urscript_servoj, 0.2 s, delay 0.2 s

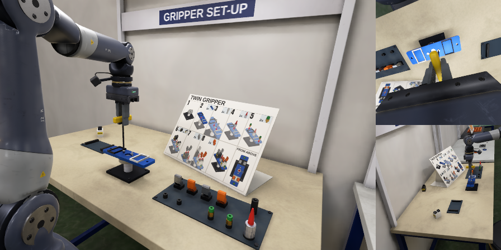R joints -20 13 80 0 87 -160, 424 134 190, -1 0 -100, 1 100 0, 15. Torso joints 406. Base. Camera -42 -423 373, 82 51 -26, 54 -84 5
servoj([-0.3512, 0.2336, 1.3916, 0.0010, 1.5260, -2.7843])
rq_move(220)
set_torso([0.406])
set_base([0.000, 0.000, 0.0000])

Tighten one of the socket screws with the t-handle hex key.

servoj([-0.3507, 0.2325, 1.4212, 0.0002, 1.4892, -2.7933])
rq_move(255)
